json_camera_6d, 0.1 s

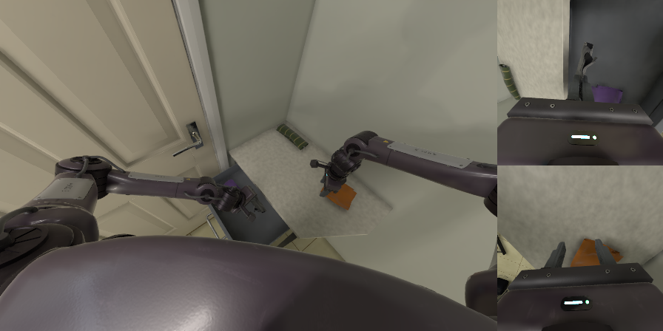R 325 97 723, 0 54 84, 28 -81 52, 57. L 14 151 731, 42 20 89, -69 70 17, 3. Base. Head 9 57. Camera 1530, 0 -54 -84
{"right": {"position": [0.325, 0.097, 0.723], "rotation": [-0.960, -0.236, 0.151, 0.281, -0.807, 0.519], "gripper": 0.057}, "left": {"position": [0.014, 0.151, 0.731], "rotation": [0.590, 0.682, -0.432, -0.689, 0.704, 0.172], "gripper": 0.003}, "base": [0.000, 0.000, 0.000], "head": [0.152, 0.998]}

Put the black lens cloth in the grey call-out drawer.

{"right": {"position": [0.355, 0.098, 0.725], "rotation": [-0.909, -0.350, 0.225, 0.416, -0.764, 0.493], "gripper": 0.057}, "left": {"position": [0.016, 0.148, 0.748], "rotation": [0.589, 0.681, -0.436, -0.728, 0.681, 0.081], "gripper": 0.000}, "base": [0.000, 0.000, 0.000], "head": [0.153, 0.998]}
